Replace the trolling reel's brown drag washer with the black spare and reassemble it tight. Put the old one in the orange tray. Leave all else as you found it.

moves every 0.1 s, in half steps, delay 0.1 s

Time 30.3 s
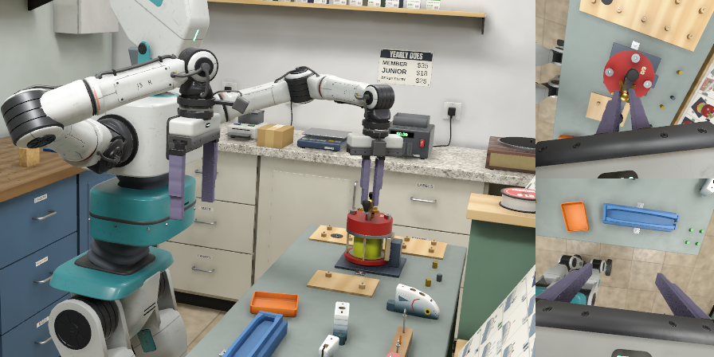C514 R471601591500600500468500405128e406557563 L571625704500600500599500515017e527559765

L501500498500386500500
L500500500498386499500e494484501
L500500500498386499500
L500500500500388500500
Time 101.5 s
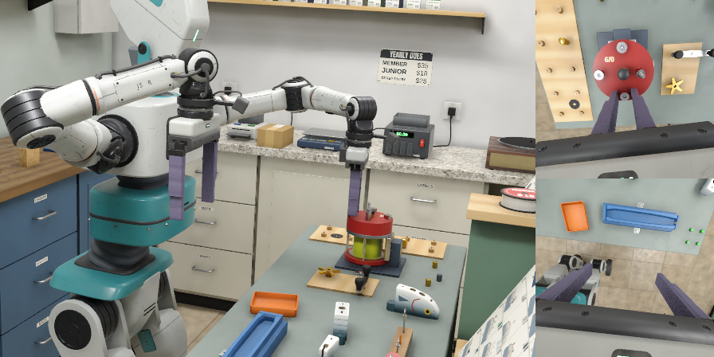C514 R471601591500600500468500405128e406557563 L563634715500600500469500405027e525568780

L500500500500522500500
hold
hold
L500500500500500500500
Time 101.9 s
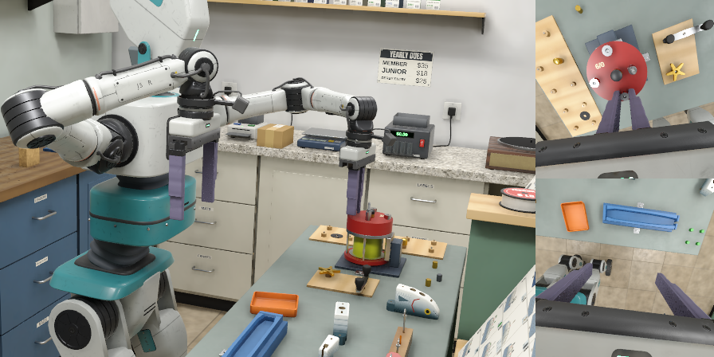C514 R471601591500600500468500405128e406557563 L563634715500600500452500412017e525569780

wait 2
L500500500500452500500
L500500500500404500500e499488497
L500500500500388500500
L500500500500386500500
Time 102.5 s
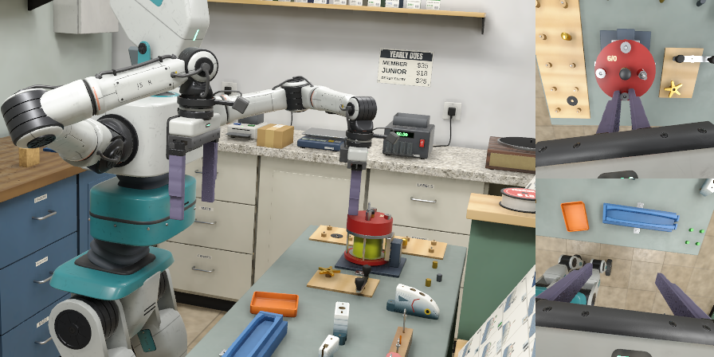C514 R471601591500600500468500405128e406557563 L563634715500600500497500400017e525568780

L500500500500386500500
L500500500500388500500e498492499
L500500500500388500500
L500500500500386500500
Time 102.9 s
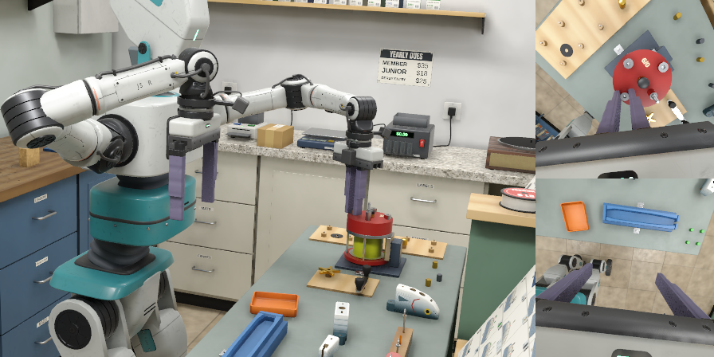C514 R471601591500600500468500405128e406557563 L563634714500600500574500433017e525566779

L500500500500386500500e499486494
L500500500500386500500
L500500500500386500500
L500500500500388500500
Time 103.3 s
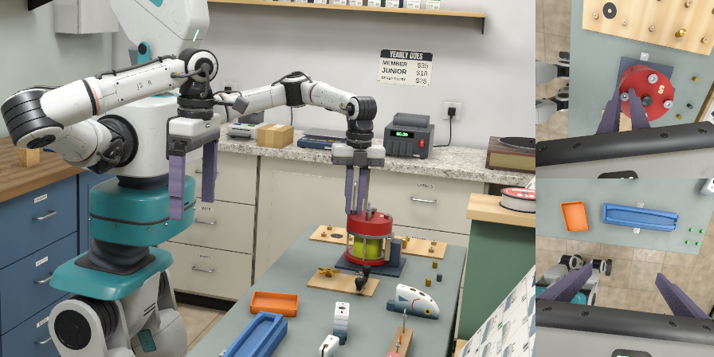C514 R471601591500600500468500405128e406557563 L563634714500600500599500514017e524564779

L500500500500388500500
L500500500500386500500e497486498
L500500500500386500500
L500500500500388500500
